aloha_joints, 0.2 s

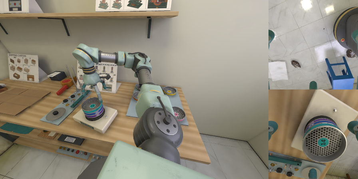R joints 108 70 -93 107 -125 126 88, 423 -408 195, 1 0 -100, 9 100 0, 135, tips 0 -76 147, 65 37 147, -66 37 147. L joints 21 120 -25 115 -92 93 -90, 281 518 214, 0 0 -100, 30 -95 0, 142, tips 0 82 147, 71 -41 147, -71 -41 147. Torso joints 302. Base. Head -70 37. Camera 54 -81 552, 27 -75 -60, -94 -34 0
[0.366, 2.101, -0.436, 2.009, -1.614, 1.618, -1.569, 1.00, 0.000, 0.082, 0.147, 0.071, -0.041, 0.147, -0.071, -0.041, 0.147, 1.884, 1.227, -1.622, 1.867, -2.182, 2.203, 1.535, 0.95, 0.000, -0.076, 0.147, 0.065, 0.037, 0.147, -0.066, 0.037, 0.147, 0.302, 0.000, 0.000, 0.000, -1.220, 0.639]

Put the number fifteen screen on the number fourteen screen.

[0.364, 2.100, -0.434, 2.008, -1.614, 1.618, -1.569, 1.00, 0.000, 0.082, 0.147, 0.071, -0.041, 0.147, -0.071, -0.041, 0.147, 1.971, 1.367, -1.681, 1.823, -2.261, 2.293, 1.294, 0.95, 0.000, -0.077, 0.146, 0.066, 0.038, 0.147, -0.066, 0.037, 0.147, 0.302, 0.000, 0.000, 0.000, -1.218, 0.639]
